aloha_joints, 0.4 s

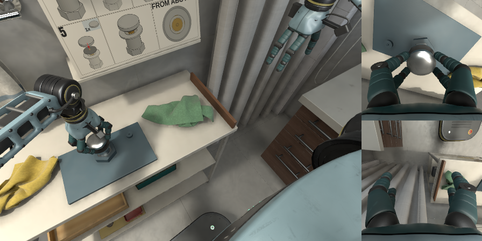R joints -40 84 66 112 -84 116 109, 348 -451 286, 0 0 -100, 0 100 0, 112, tips 19 -66 131, 19 66 131, -19 66 131, -19 -66 131. L joints 91 30 -102 81 -87 78 160, 534 131 105, 1 0 -100, -31 95 0, 45, tips 18 31 131, 19 -31 131, -19 -32 131, -19 31 131. Torso joints 655. Base. Camera 144 81 630, 47 -33 -82, -58 -82 0
[1.597, 0.516, -1.785, 1.420, -1.523, 1.369, 2.788, 0.41, 0.018, 0.031, 0.131, 0.019, -0.031, 0.131, -0.019, -0.032, 0.131, -0.019, 0.031, 0.131, -0.693, 1.469, 1.147, 1.959, -1.468, 2.016, 1.898, 1.00, 0.019, -0.066, 0.131, 0.019, 0.066, 0.131, -0.019, 0.066, 0.131, -0.019, -0.066, 0.131, 0.655, 0.000, 0.000, 0.000]

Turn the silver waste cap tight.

[1.593, 0.514, -1.778, 1.410, -1.519, 1.376, 2.703, 0.23, 0.019, 0.019, 0.129, 0.019, -0.014, 0.128, -0.019, -0.014, 0.127, -0.019, 0.013, 0.127, -0.694, 1.469, 1.147, 1.959, -1.468, 2.016, 1.898, 1.00, 0.019, -0.066, 0.131, 0.019, 0.066, 0.131, -0.019, 0.066, 0.131, -0.019, -0.066, 0.131, 0.655, 0.000, 0.000, 0.000]
